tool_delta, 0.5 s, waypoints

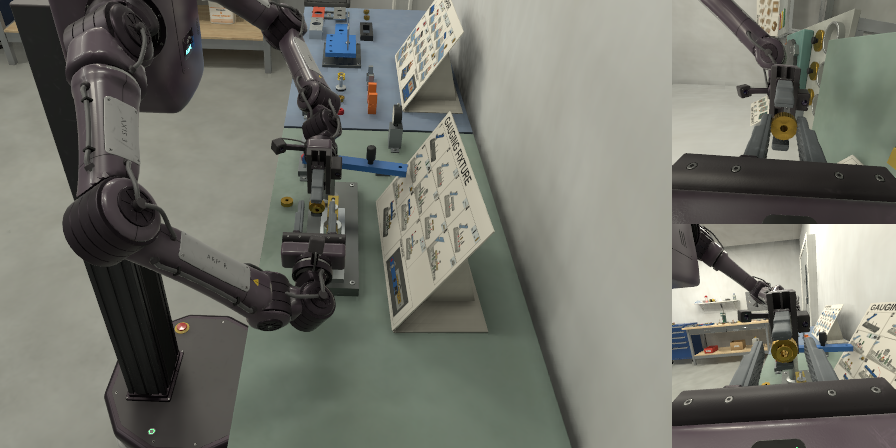R -19 667 847, 2 -21 98, 100 0 -3, 46. L -19 666 861, -3 20 -98, 1 98 20, 28. Base. Camera 1754, 2 64 77, 100 -3 0

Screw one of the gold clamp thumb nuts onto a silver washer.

R495509429484443512504 L475539463435511514472 B500500500
